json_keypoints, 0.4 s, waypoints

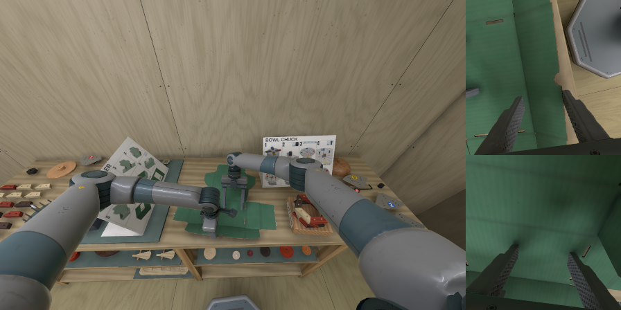R 561 -52 19, -49 9 -87, -19 -98 0, 80. L 447 42 46, 5 0 -100, -98 19 -5, 63. Base. Camera 134 -7 772, 74 -8 -67, -10 -99 0
{"right": {"points": [619.6, -63.0, 122.9, 570.3, -2.6, 18.9, 551.4, -100.6, 18.8]}, "left": {"points": [440.8, 42.5, 166.0, 406.0, 49.6, 44.1, 487.1, 34.2, 48.1]}, "base": [0.0, 0.0, 0.000]}

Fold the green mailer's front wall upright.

{"right": {"points": [613.9, -62.9, 105.9, 564.1, -2.4, 2.2, 545.6, -100.8, 1.9]}, "left": {"points": [456.1, 41.1, 177.7, 425.6, 46.6, 55.0, 504.2, 31.7, 61.0]}, "base": [-0.2, 0.0, 0.000]}
